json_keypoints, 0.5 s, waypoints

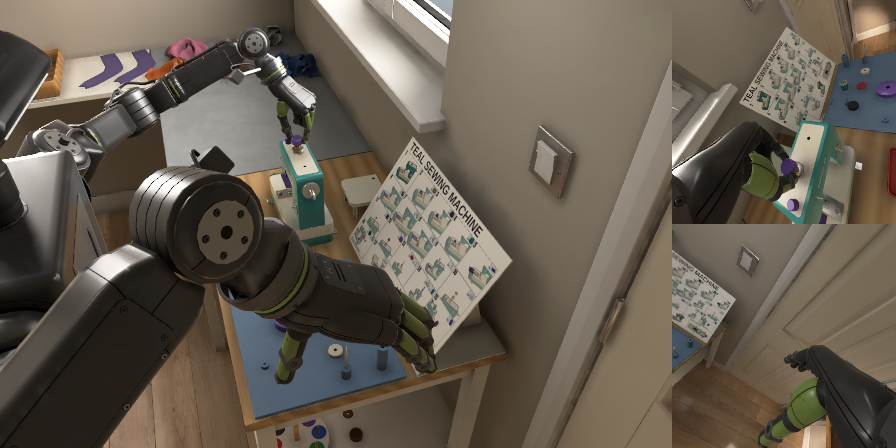R 360 -334 511, 0 0 -100, 100 0 0, 96, tips 15 -12 123, 21 106 124, 4 106 125, -13 107 122, -28 104 102. L 501 471 247, -1 1 -100, -74 67 1, 9, tips 16 -29 124, 15 -63 126, 6 -44 64, -10 -41 57, -22 -41 52. Base. Camera 261 -632 930, 22 73 -64, 96 -30 -1
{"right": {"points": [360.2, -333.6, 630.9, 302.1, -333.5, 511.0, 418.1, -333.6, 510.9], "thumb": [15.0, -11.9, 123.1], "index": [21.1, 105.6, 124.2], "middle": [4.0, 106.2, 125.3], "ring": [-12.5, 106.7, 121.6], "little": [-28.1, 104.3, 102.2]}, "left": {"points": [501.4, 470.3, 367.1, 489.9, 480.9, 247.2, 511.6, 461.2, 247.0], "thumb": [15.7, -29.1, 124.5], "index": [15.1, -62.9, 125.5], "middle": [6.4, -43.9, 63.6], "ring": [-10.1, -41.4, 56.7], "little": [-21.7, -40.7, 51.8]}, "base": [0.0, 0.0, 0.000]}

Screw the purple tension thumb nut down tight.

{"right": {"points": [360.3, -334.0, 630.8, 302.2, -333.8, 510.9, 418.2, -333.9, 510.8]}, "left": {"points": [501.1, 470.1, 367.7, 495.9, 479.3, 247.8, 505.6, 461.8, 247.7], "thumb": [17.1, -49.7, 118.1], "index": [18.2, -42.9, 118.4], "middle": [6.4, -44.8, 62.5], "ring": [-10.0, -42.6, 55.6], "little": [-21.7, -41.9, 50.6]}}
